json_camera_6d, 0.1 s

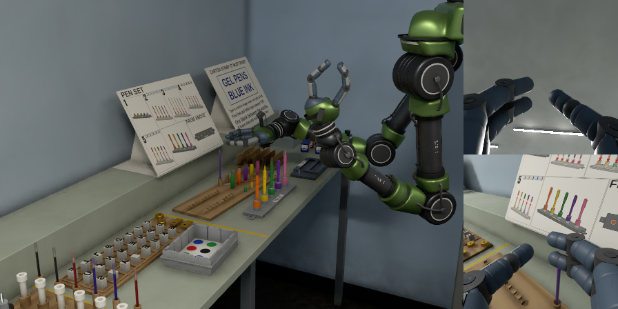R -1 -47 1850, -97 19 -15, -21 -35 91, 14, tips 0 -16 145, 12 15 146, -12 15 147. L 255 -218 1348, 18 -90 -40, -95 -26 14, 16, tips 0 17 145, 12 -16 146, -12 -16 147. Base. Camera 1545, 0 -95 -30
{"right": {"position": [-0.001, -0.047, 1.850], "rotation": [-0.121, -0.916, -0.383, -0.207, -0.354, 0.912], "gripper": 0.014, "thumb": [0.000, -0.016, 0.145], "index": [0.012, 0.015, 0.146], "middle": [-0.012, 0.015, 0.147]}, "left": {"position": [0.255, -0.218, 1.348], "rotation": [0.235, -0.357, 0.904, -0.954, -0.261, 0.145], "gripper": 0.016, "thumb": [0.000, 0.017, 0.145], "index": [0.012, -0.016, 0.146], "middle": [-0.012, -0.016, 0.147]}, "base": [0.000, 0.000, 0.000]}

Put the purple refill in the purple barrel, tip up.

{"right": {"position": [-0.003, -0.012, 1.894], "rotation": [-0.010, -0.952, -0.305, -0.296, -0.289, 0.910], "gripper": 0.014, "thumb": [0.000, -0.016, 0.145], "index": [0.012, 0.015, 0.146], "middle": [-0.012, 0.015, 0.147]}, "left": {"position": [0.255, -0.218, 1.348], "rotation": [0.235, -0.359, 0.903, -0.954, -0.262, 0.145], "gripper": 0.016, "thumb": [0.000, 0.017, 0.145], "index": [0.012, -0.016, 0.146], "middle": [-0.012, -0.016, 0.147]}, "base": [0.000, 0.000, 0.000]}
